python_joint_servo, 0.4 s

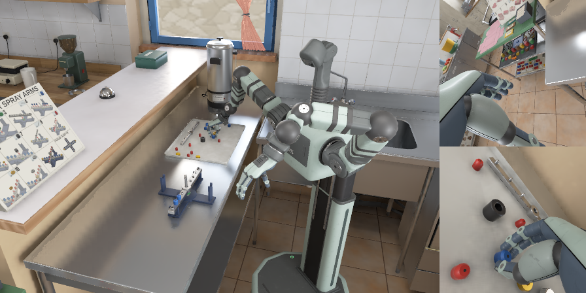R joints 156 57 -83 95 -40 6 -30, 191 -685 23, 0 1 -100, 73 -68 -1, 12, tips 13 27 104, 20 52 106, 5 51 105, -8 34 51. L joints 167 39 38 102 60 -24 -34, 494 266 355, 0 0 -100, -100 0 0, 81, tips 13 10 103, 18 -89 104, 3 -89 105, -11 -90 102. Torso joints 730. Base. Camera 975 1039 1005, -38 -79 -49, -90 43 0
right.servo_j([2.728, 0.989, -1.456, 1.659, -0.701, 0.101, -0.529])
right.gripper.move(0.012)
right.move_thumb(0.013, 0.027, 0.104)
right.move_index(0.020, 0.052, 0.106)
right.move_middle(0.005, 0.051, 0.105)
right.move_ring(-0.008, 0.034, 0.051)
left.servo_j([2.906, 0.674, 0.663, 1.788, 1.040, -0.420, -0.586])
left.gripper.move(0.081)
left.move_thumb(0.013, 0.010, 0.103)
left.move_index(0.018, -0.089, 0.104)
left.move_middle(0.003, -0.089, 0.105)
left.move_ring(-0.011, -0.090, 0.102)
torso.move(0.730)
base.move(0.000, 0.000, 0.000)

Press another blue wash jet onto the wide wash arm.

right.servo_j([2.777, 0.792, -1.494, 1.781, -0.696, 0.035, -0.490])
right.gripper.move(0.000)
right.move_thumb(0.014, 0.039, 0.101)
right.move_index(0.019, 0.045, 0.104)
right.move_middle(0.004, 0.045, 0.103)
right.move_ring(-0.008, 0.034, 0.049)
left.servo_j([2.905, 0.675, 0.662, 1.786, 1.040, -0.420, -0.588])
